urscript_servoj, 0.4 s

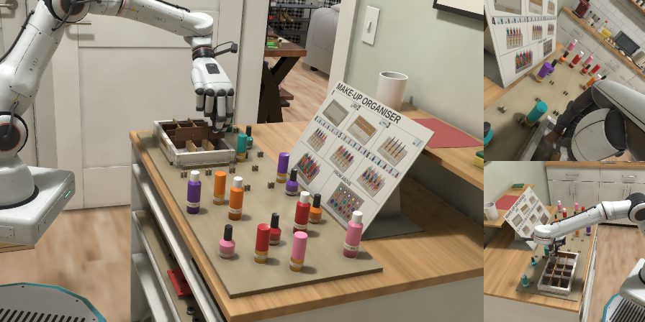R joints -43 25 84 -71 103 81, 573 283 110, 2 -5 -100, 47 -88 5, 0, tips 21 56 177, 33 77 178, 9 76 178, -15 61 79, -31 59 72. Torso joints 361. Camera 702 -1221 668, -3 92 -40, 99 7 8
servoj([-0.7568, 0.4288, 1.4619, -1.2331, 1.8016, 1.4182])
rq_move(255)
set_thumb([0.021, 0.056, 0.177])
set_index([0.033, 0.077, 0.178])
set_middle([0.009, 0.076, 0.178])
set_ring([-0.015, 0.061, 0.079])
set_little([-0.031, 0.059, 0.072])
set_torso([0.361])

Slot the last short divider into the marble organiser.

servoj([-0.7570, 0.4375, 1.4864, -1.2185, 1.7660, 1.4546])
set_thumb([0.022, 0.065, 0.174])
set_index([0.032, 0.073, 0.176])
set_middle([0.009, 0.071, 0.176])
set_ring([-0.015, 0.062, 0.079])
